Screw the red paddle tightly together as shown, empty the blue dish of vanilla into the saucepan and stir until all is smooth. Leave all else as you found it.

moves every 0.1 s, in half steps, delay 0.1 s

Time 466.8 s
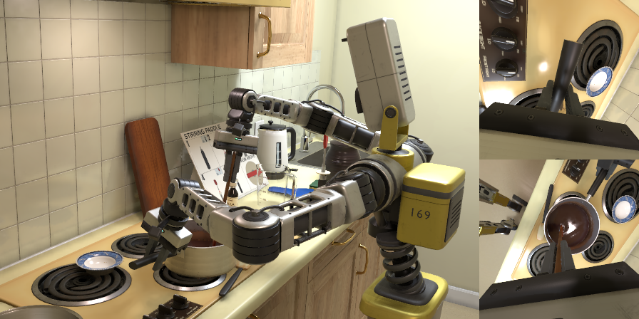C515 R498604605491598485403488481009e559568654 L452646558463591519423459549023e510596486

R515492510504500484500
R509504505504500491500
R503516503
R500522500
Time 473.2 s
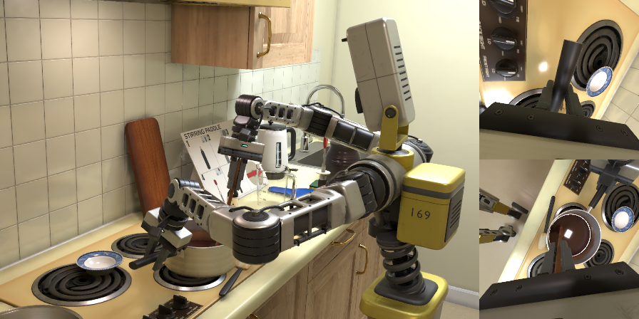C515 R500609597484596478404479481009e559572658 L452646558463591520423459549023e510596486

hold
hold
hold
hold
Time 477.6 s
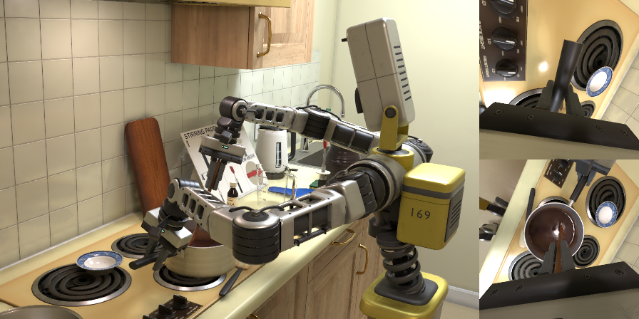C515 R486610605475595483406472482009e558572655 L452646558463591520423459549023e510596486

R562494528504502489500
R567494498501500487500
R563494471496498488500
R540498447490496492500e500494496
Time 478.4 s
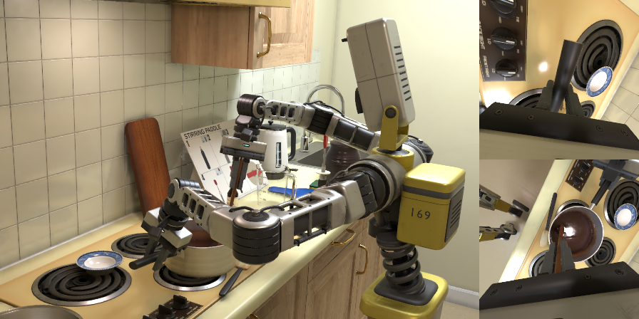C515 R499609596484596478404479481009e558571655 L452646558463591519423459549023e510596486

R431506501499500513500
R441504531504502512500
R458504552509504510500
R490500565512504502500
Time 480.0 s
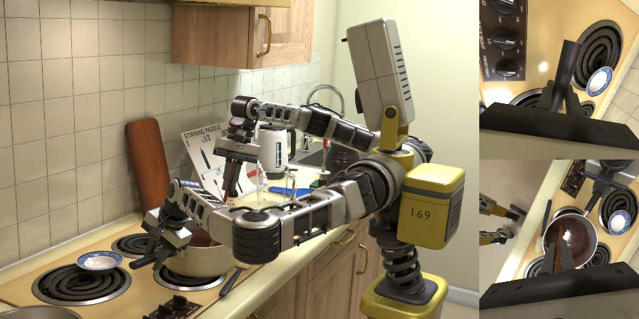C515 R492609594480595477405476481009e557572651 L452646558463591519423459549023e510596486

R453504548509504510500
R482502562511504504500
R513498565511502498500
R542496553509502493500
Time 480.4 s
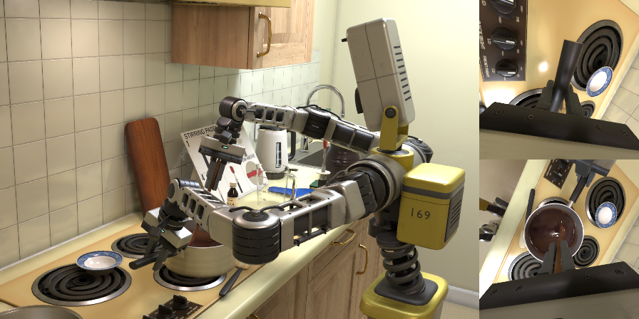C515 R485610604475595483406472482009e558572654 L452646558463591520423459549023e510596486

R560494532506500490500
R568494503501500487500
R564494478496500488500
R542496454492498493500
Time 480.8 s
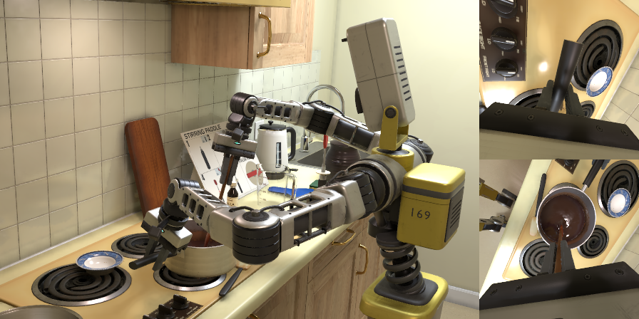C515 R498609609482597486404480481009e562570662 L452646558463591520423459549023e510596486

R515498444491496496500
R496502449490498498500
R486502464493500502500
R490500481
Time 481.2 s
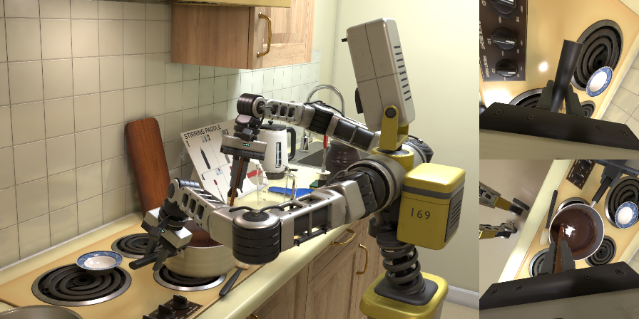C515 R501609599485597480404481481009e560571658 L452646558463591520423459549023e510596486

hold
R498500499499500502500
hold
hold
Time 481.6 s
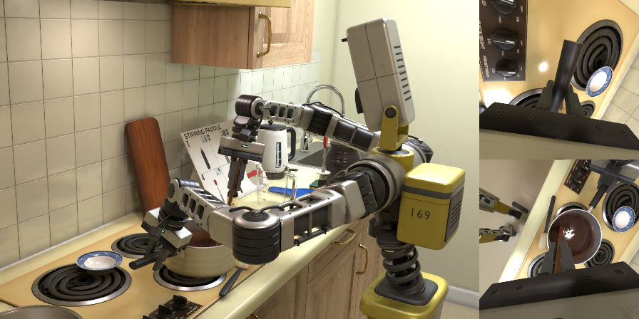C515 R500609597483596479404479481009e560571658 L452646558463591520423459549023e510596486

hold
hold
hold
hold
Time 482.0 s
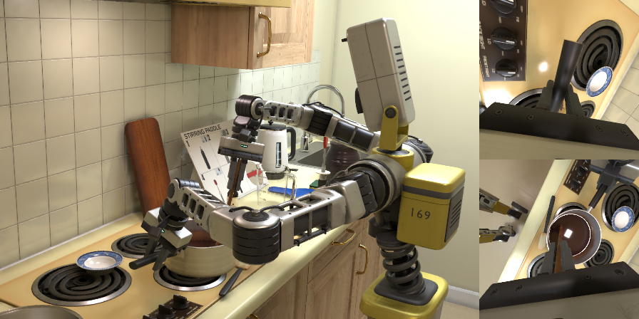C515 R500609597483596479404479481009e560571658 L452646558463591520423459549023e510596486

hold
hold
hold
hold
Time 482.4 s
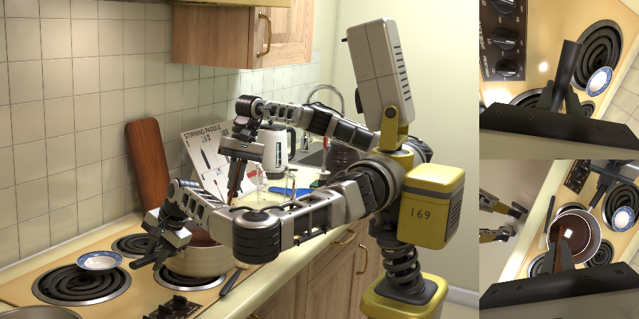C515 R500609597483596479404479481009e560571658 L452646558463591520423459549023e510596486

hold
hold
hold
hold
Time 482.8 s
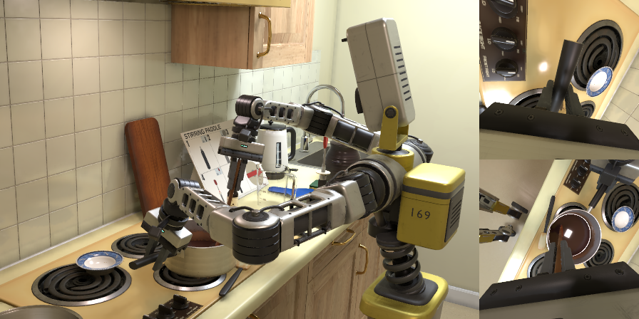C515 R500609597483596479404479481009e560571658 L452646558463591520423459549023e510596486

hold
hold
hold
hold
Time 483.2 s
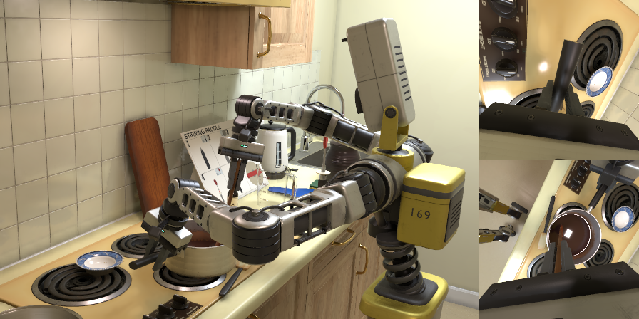C515 R500609597483596479404479481009e560571658 L452646558463591520423459549023e510596486

hold
hold
hold
hold
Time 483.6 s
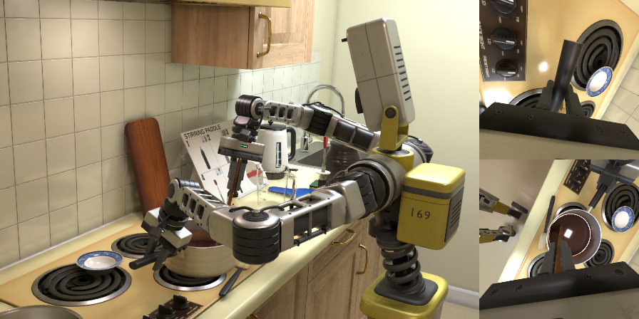C515 R500609597483596479404479481009e560571658 L452646558463591520423459549023e510596486

hold
hold
R498500499
R486500486497498503500
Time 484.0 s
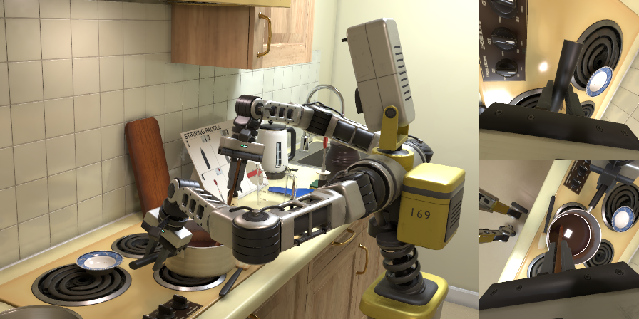C515 R500609597483596479404479481009e559571658 L452646558463591520423459549023e510596486

R469502475496498505500
R449504478496500509500
R436506492498502512500
R438506521502502511500
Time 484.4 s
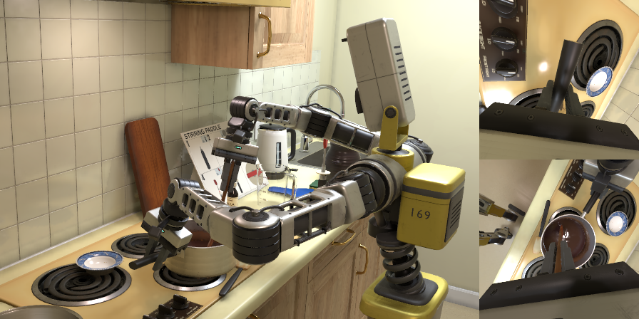C515 R492609593479595476405475481009e557573651 L452646558463591520423459549023e510596486

R450506545507502509500
R474502561511504504500
R497498568513504501500
R525496563512502496500
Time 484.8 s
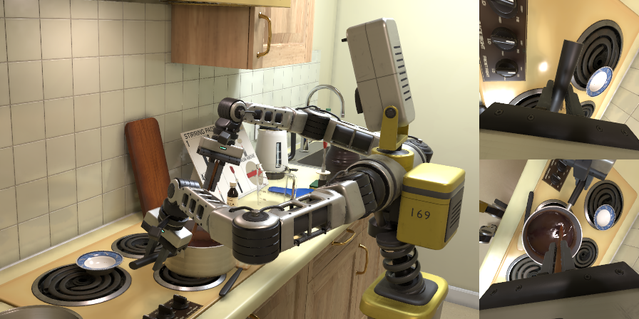C515 R483610603474595482406471482009e557572652 L452646558463591520423459549023e510596486

R545496550509502493500
R559494530506502490500
R565494510502500488500
R563494488498498489500
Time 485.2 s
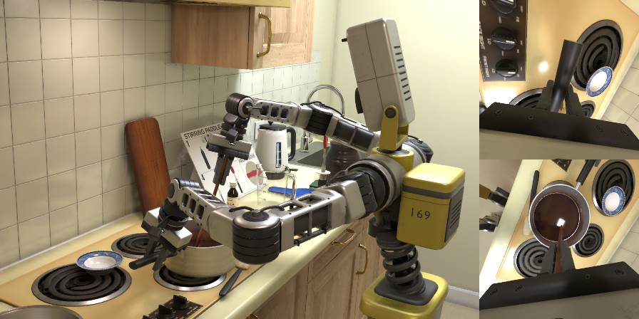C515 R493609612479597488404477481009e562570662 L452646558463591520423459549023e510596486

R557496471494498489500
R542498454491498490500
R523498440490498494500
R499500435489498500500
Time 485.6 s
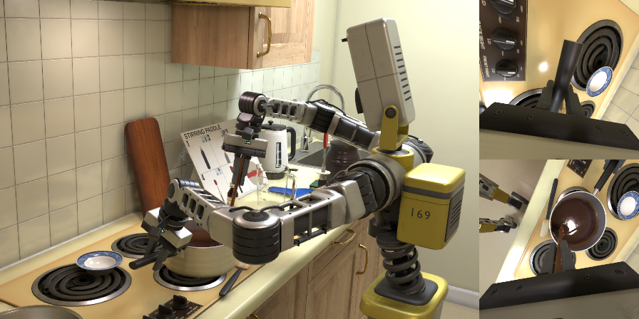C515 R504608605486598483403483481009e562570662 L452646558463591520423459549023e510596486

R478502440488498504500
R459504452491498507500
R445504466494500510500
R435506485498500512500
